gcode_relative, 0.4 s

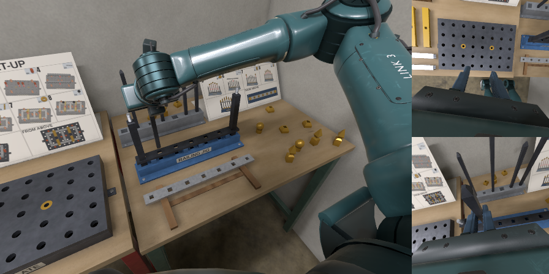R 558 -98 245, 77 0 -64, 0 -100 0, 12. L 387 273 313, 33 -6 -94, -17 -99 0, 45. Base. Head -27 41. Camera 105 -38 507, 67 -34 -66, -45 -89 0

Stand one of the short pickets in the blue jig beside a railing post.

T1 G91 G1 X-0.3 Y0.9 Z-26.1 A0.0 B0.0 C0.0 S0.0
